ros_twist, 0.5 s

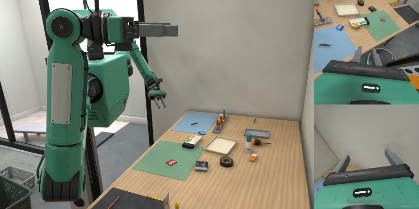R 484 -534 634, 96 27 -7, 27 -96 -5, 110. L 273 378 152, 43 -70 -57, -82 -57 8, 30. Base. Camera 570 -1069 641, -21 93 -31, 98 20 -6

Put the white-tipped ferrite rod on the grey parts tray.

right_twist: {linear: {x: 0.000, y: -0.001, z: 0.000}, angular: {x: 0.00, y: 0.00, z: 0.00}}
right_gripper: {position: 0.110}
left_twist: {linear: {x: 0.000, y: 0.000, z: 0.000}, angular: {x: 0.00, y: 0.00, z: 0.00}}
left_gripper: {position: 0.030}
cmd_vel: {linear: {x: 0.128, y: -0.143}, angular: {z: -0.065}}
